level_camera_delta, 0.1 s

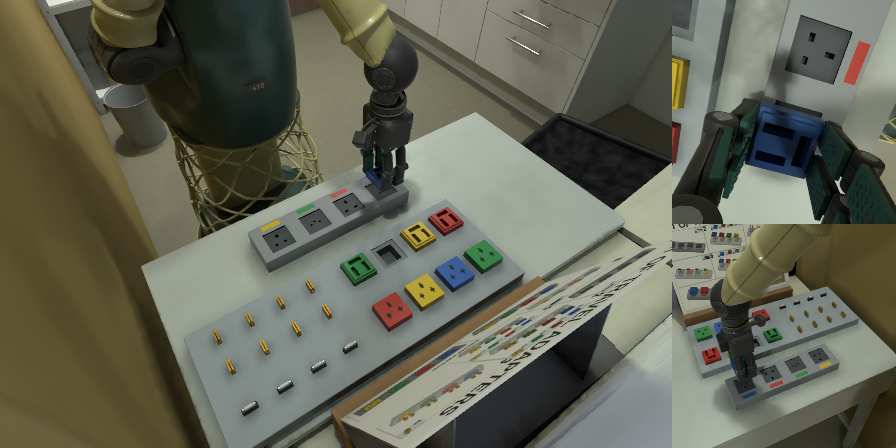R 71 603 627, -1 100 0, -52 0 86, 50. Camera 705, -3 77 63, 100 4 0

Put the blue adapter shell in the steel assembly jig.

R500509513501500500490
